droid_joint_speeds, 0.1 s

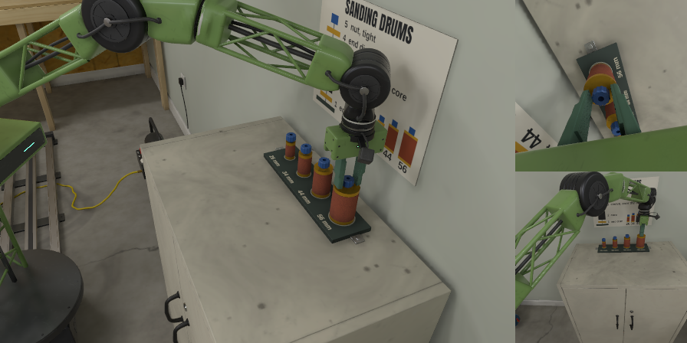R joints 4 58 48 0 74 -121, 1119 -75 104, 0 0 -100, -89 -45 0, 32. Torso joints 618. Base. Camera 1049 -810 656, -13 80 -59, 98 17 1

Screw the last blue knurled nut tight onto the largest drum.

[0.00, 0.03, -0.07, 0.00, 0.04, -0.47, 0.84, 0.000, 0.000, 0.000, 0.00]
